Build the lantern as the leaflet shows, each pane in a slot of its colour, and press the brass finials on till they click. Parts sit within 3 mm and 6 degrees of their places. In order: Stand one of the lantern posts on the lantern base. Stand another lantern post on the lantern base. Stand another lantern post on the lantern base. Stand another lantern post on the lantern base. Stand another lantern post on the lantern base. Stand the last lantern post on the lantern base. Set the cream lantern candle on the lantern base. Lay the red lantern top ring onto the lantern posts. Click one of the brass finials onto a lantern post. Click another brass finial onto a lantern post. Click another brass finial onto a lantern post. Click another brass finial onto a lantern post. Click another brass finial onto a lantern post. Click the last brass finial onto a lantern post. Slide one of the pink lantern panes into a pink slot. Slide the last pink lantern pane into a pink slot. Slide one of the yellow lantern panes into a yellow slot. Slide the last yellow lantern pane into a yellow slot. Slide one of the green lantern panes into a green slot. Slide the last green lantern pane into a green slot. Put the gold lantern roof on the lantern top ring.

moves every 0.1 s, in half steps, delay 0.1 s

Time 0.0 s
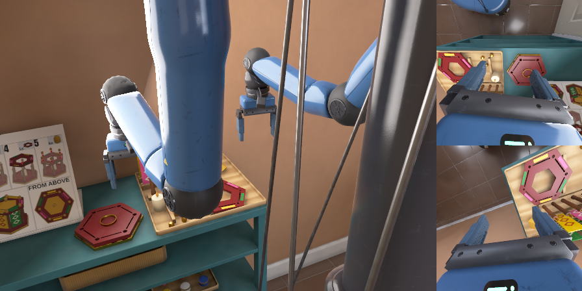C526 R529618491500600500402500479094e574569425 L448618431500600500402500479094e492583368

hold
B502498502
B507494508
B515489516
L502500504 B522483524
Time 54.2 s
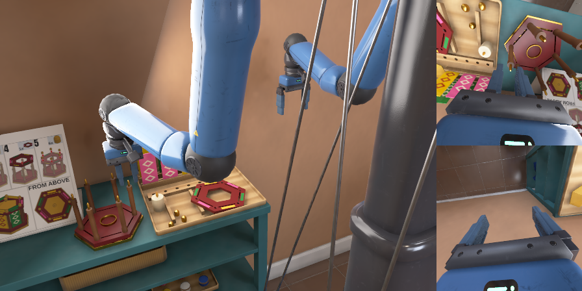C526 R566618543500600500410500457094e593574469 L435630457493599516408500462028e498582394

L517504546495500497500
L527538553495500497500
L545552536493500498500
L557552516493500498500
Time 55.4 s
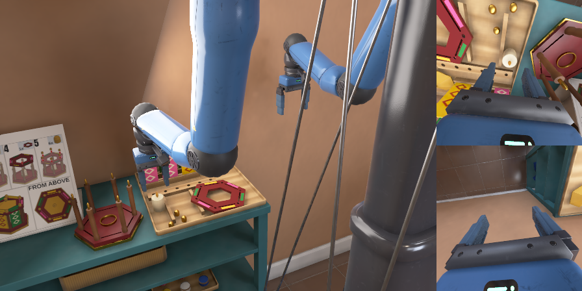C526 R566618543500600500410500457094e593574469 L450645468497600508408500462058e499582398

hold
hold
hold
L502516499
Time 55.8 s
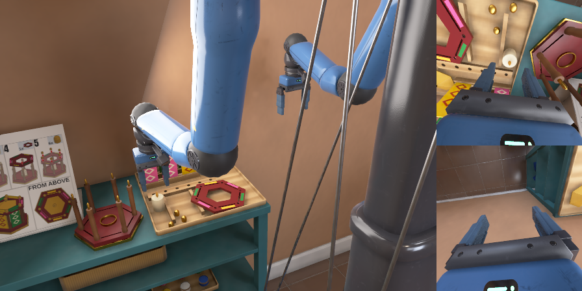C526 R566618543500600500410500457094e593574469 L450644468497600508408500462058e499582398

L502532496
L502540496
L502542499
L500536500
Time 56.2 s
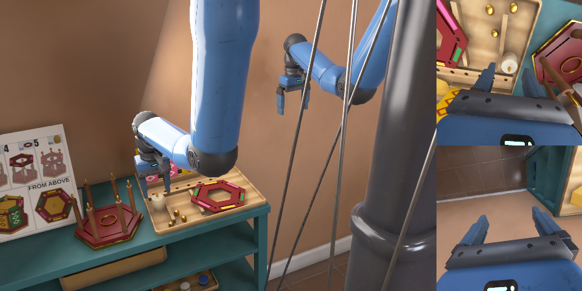C526 R566618543500600500410500457094e593574469 L451651467497600508408500462058e499582398

L500524500
L500514500
L502508499
hold
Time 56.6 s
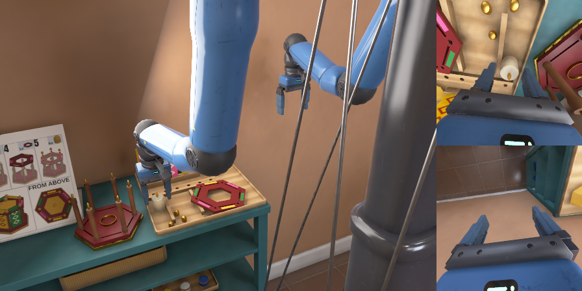C526 R566618543500600500410500457094e593574469 L451656467497600508408500462058e498581399

hold
L500500500500500500474
hold
hold
hold
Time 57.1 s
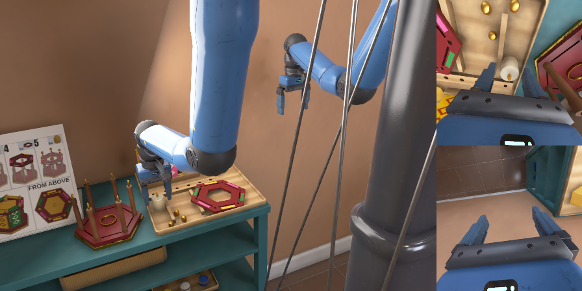C526 R566618543500600500410500457094e593574469 L451657467497600508407500462052e498581399

hold
hold
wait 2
L499486498
L499466498
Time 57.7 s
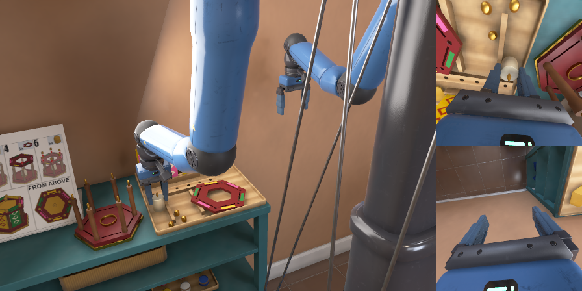C526 R566618543500600500410500457094e593574469 L451657467497600508408500462036e498581399

L499440498
L497416500
L492404499
L482404497
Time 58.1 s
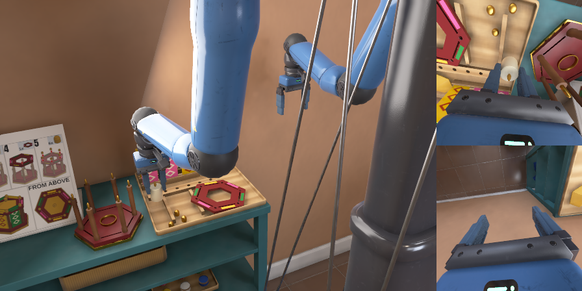C526 R566618543500600500410500457094e593574469 L450644467496600508408500462036e499582398

L462414495
L444430491
L426462485
L413490475
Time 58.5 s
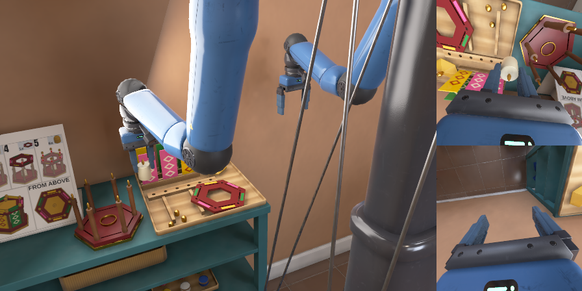C526 R566618543500600500410500457094e593574469 L443626466497600508407500462036e495581401

L413502460
L422506445
L441524440
L459542443
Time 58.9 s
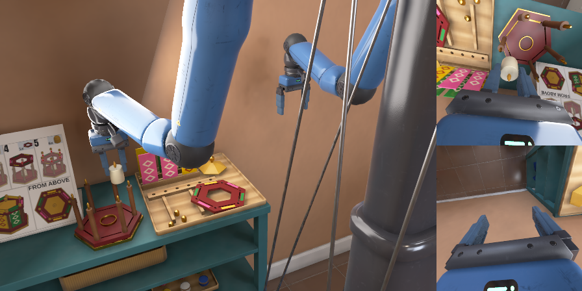C526 R566618543500600500410500457094e593574469 L424625458497600508407501462036e487579403

L477564459
L487576477
L492568491
L497552497
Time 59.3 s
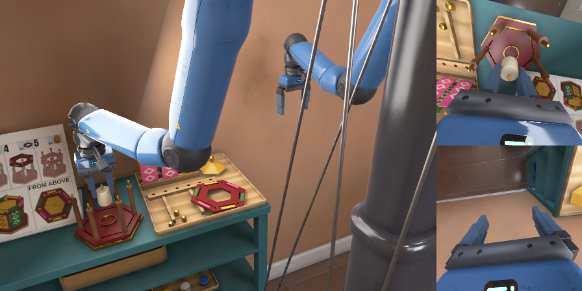C526 R566618543500600500410500457094e593574469 L418638448497600508407500462036e486579400

L500534500
L502522499
L502514499
L500508500
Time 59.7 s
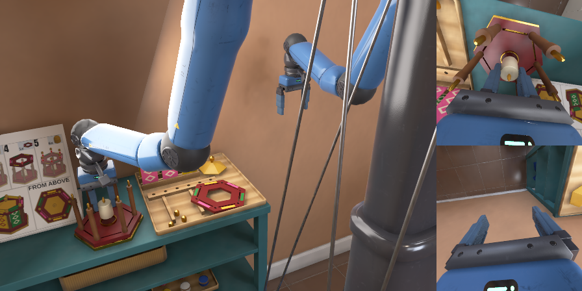C526 R566618543500600500410500457094e593574469 L417647448497600508407500462036e486579400

hold
hold
hold
hold
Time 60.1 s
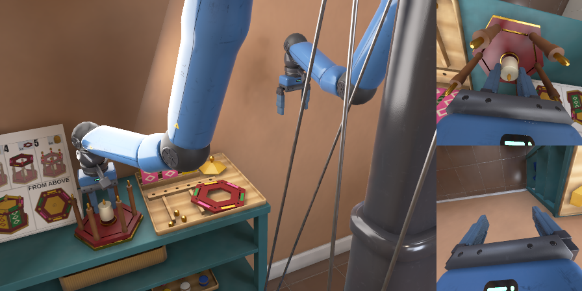C526 R566618543500600500410500457094e593574469 L417648448497600508407500462036e486579400

hold
L502506499
L502512499
L502514499
L500514500
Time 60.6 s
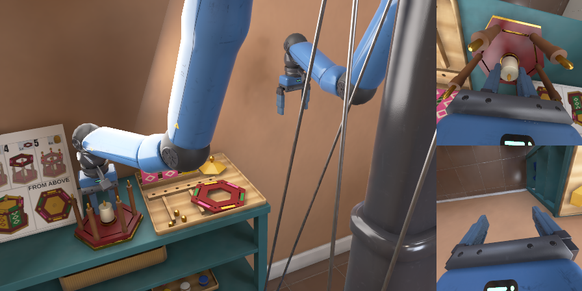C526 R566618543500600500410500457094e593574469 L417650448497600508408500462036e486579400

L500510500
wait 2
L502498499500500500515
hold
L500500500
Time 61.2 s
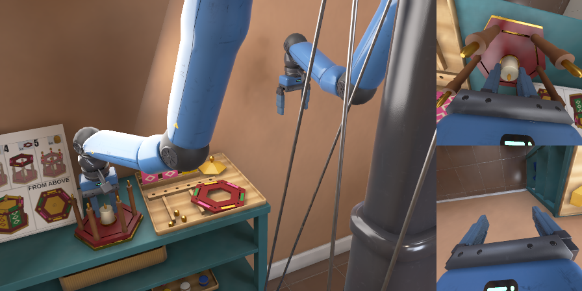C526 R566618543500600500410500457094e593574469 L417652448497600508407500462036e485579400

hold
hold
hold
L500496500
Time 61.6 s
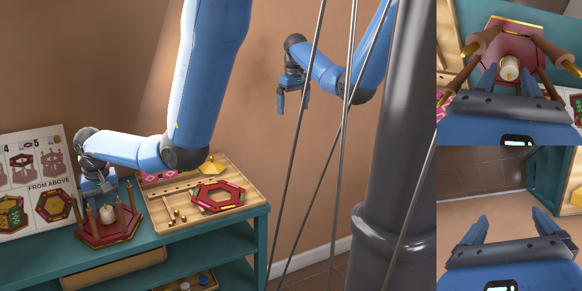C526 R566618543500600500410500457094e593574469 L417652448497600508407500462051e485579400

L500484500
L502466499
L502436499
L503412500
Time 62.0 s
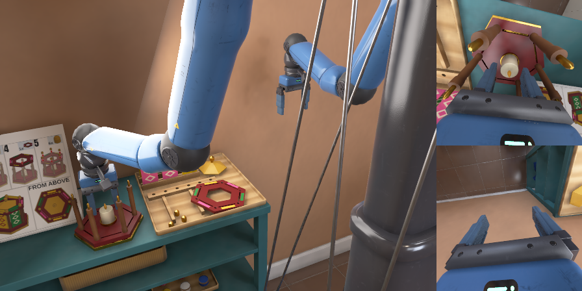C526 R566618543500600500410500457094e593574469 L418648448497600508407500462051e486579400

L513402507500498500500
L530406514500494500508
L556426524498490501500
L576452534497488500500
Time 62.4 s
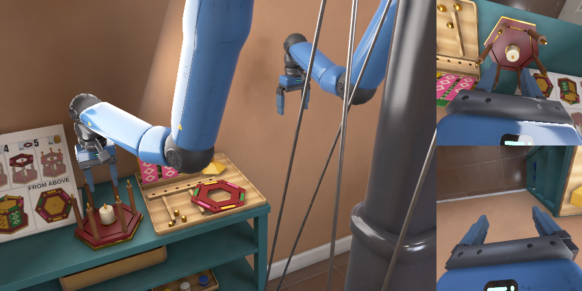C526 R566618543500600500410500457094e593574469 L421628450496600508408499460051e488580399

L588484542497486500500
L592510544498484501500
L592526541498484501500
L590534541500486500500
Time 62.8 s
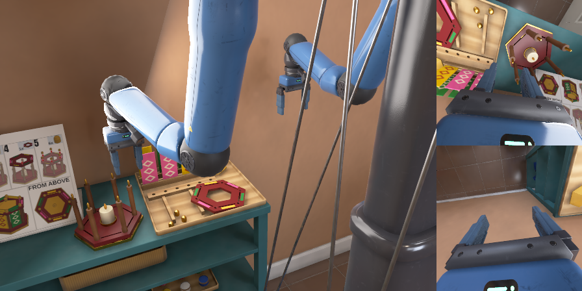C526 R566618543500600500410500457094e593574469 L439623458494600506413497450051e496581398

L590536541500486500500
L591536542499484498500
L589536543497484500500
L590536541498486501500
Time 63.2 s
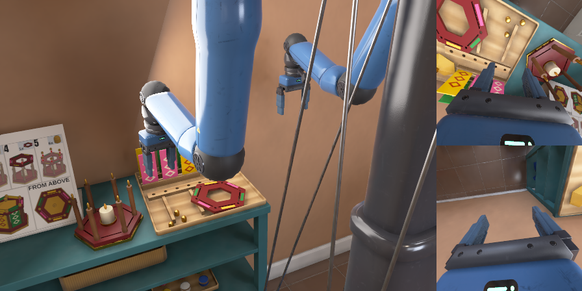C526 R566618543500600500410500457094e593574469 L459631467492600504420496441059e502582396

L590536541500486500500
L590536541499484498500
L591534542499484498500
L588534542500486500500
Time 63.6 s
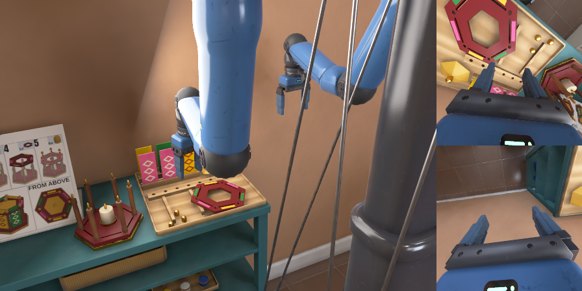C526 R566618543500600500410500457094e593574469 L478639476491600501427494432059e505582398

L586534539500486500500
L581532540499486498500
L566526531499490498500
L550518524500492500500
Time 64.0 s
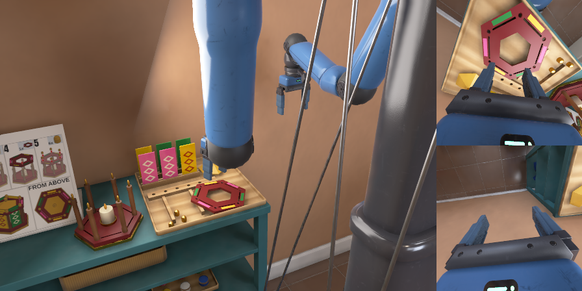C526 R566618543500600500410500457094e593574469 L497647485491600499435493424059e508581406

L533512515500494500500
L520508509
L512504506
L507504502500498500500
